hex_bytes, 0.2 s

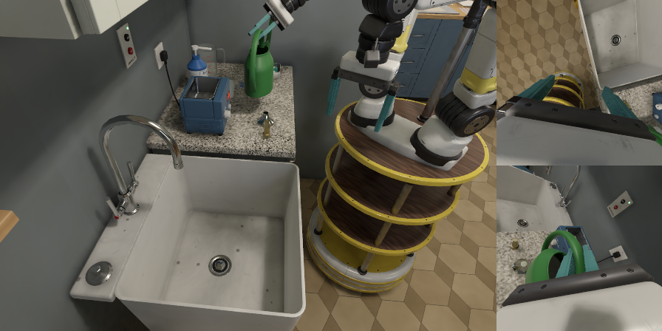R 25 362 1105, -73 54 -42, -66 -71 25, 20. L 259 385 599, 0 100 0, -81 0 58, 110. Camera 1044, 0 67 74, 100 -1 0

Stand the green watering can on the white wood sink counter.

5C97B27657D37BC828FFF800800800800800800000
